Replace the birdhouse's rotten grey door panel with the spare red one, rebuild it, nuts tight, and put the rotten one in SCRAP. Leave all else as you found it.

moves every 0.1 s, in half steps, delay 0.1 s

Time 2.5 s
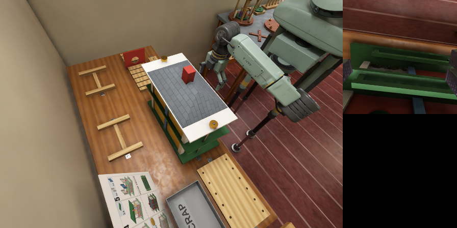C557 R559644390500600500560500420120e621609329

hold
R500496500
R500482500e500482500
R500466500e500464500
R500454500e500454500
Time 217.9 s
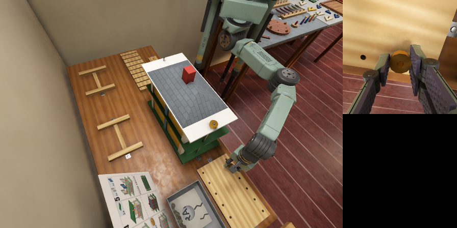C557 R584682295500600500436500577027e632622372

R500398500500476500500
R496392502500474500500
R493390503500474500500
R490394507502474499500
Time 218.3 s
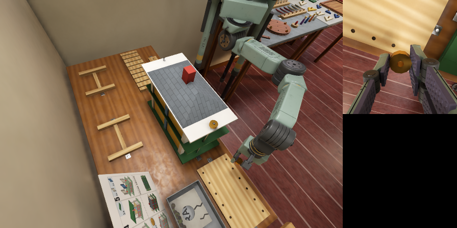C557 R584656296500600500421500562027e630608373

R488392508502474499500
R485392511500474500500
R482398513500474500500
R477396517500474500500
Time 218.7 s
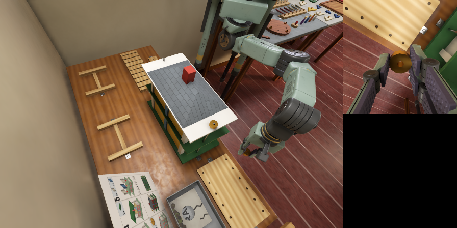C557 R581633298500600500410500545027e624596373

R473400523500474500500
R466408537500470500500
R460422553500468500500
R453442570500470500500
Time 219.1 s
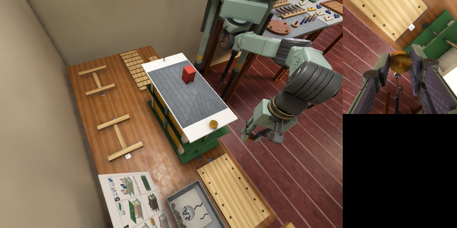C557 R573613306500600500403500524027e619586376

R449462582502470499500
R448480589502472499500e523484518
R447494592503474501500e525488517
R448500594503474501500e520484520
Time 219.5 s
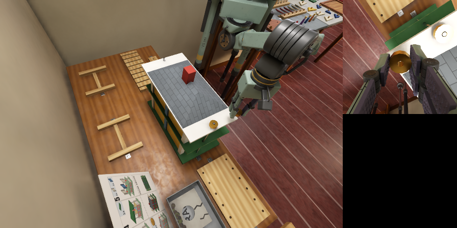C557 R563607322501600499400501505027e623581380

R447500596501474502500
R445498597501474502500
R445498597503474501500e501498502
R446500595503474501500e493502494
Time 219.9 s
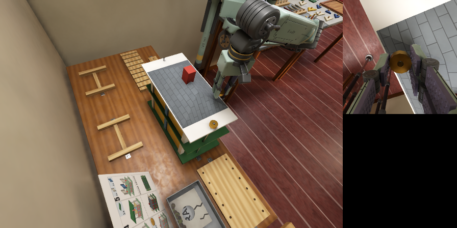C557 R551607346501600499402500482027e626577384

R447502592503474501500e488502492
R447498592503474501500e481500491
R444498594503474501500e472502486
R438500590500474500500e460496485
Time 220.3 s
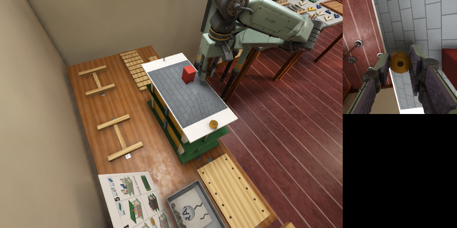C557 R541606364500600500406500466027e624577384

R433500585500474500500e448496482
R425498578501474502500e434500480
R419498569501474502500e419504477
R414498561503474501500e412496485
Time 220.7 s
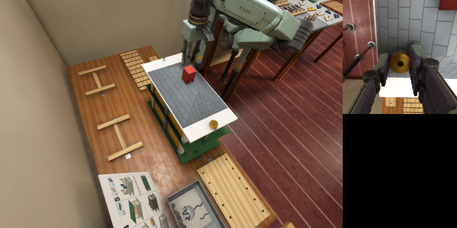C557 R523606384501600499416500446027e607576379

R410500554501474502500e407500489
R417500544501476502500e415498497
R428504535501480502500e431490507
R453514521499488503500e460494505
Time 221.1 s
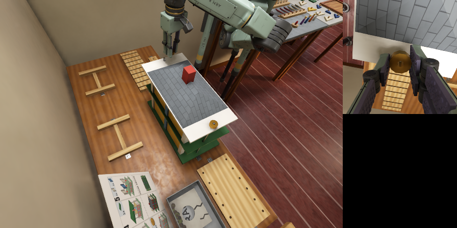C557 R505606394501600500427501432027e589575379

R474528512499494503500
R489532505500496500500
R496528502
R500514500
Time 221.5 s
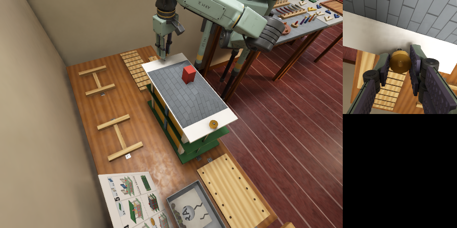C557 R501612396501600500429500429027e586575378

R502504499
hold
hold
hold
R502502499501500502500
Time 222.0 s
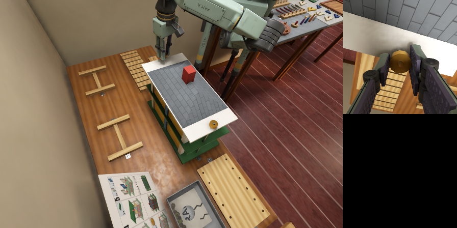C557 R502613396501600500429500429027e586576378

R503506501
R503510501
R500510500
R500510500
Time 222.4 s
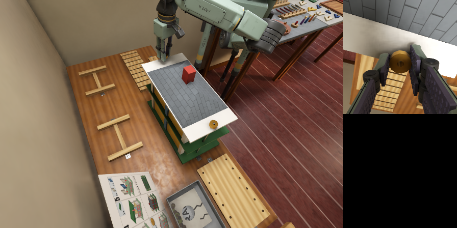C557 R502615396500600500429500429027e587577377

R500512500
R500512500
R500512500
R500512500
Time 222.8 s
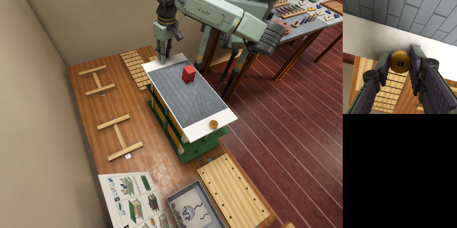C557 R502617396500600500429500429028e588577377

R502512499
R500500500
hold
hold
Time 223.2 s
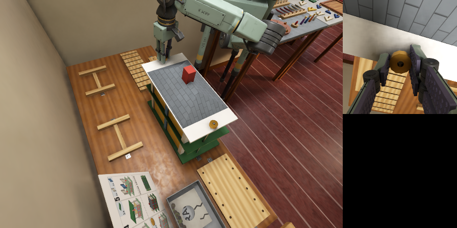C557 R502617396499600500429500429027e588577377

hold
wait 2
R502500499500546500500
R502500499500594500500
R500500500499608498500
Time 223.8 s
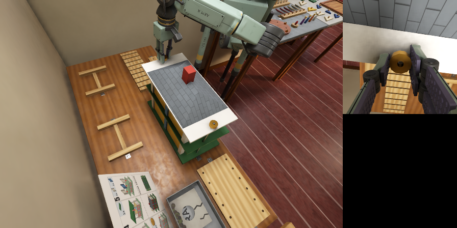C557 R502617396499600500410499457027e586581374

R500500500499610498500e474550477
R500500500500610500500
R502500499502610499500e489524490
R503500501502612499500e497508497
